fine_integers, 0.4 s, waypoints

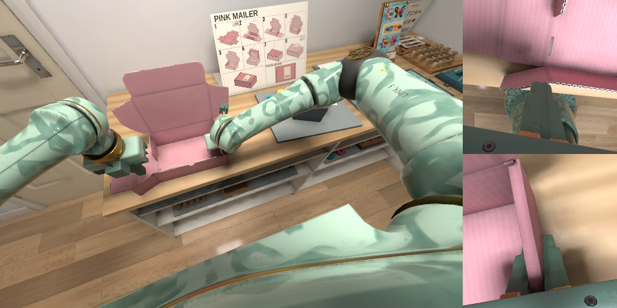R 507 -115 25, 55 -2 -84, -4 -100 0, 9. L 423 132 110, 12 -8 -99, -8 -99 7, 0. Base. Camera 137 -24 524, 51 -18 -84, -34 -94 0
50655,-11453,2456,29962,-624,8968,890,42281,13155,11047,30575,-1191,1839,0,0,0,0

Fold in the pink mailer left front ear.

50787,-11492,1926,29807,-673,9383,0,38620,14598,6423,31339,-1017,111,0,0,-2,-2
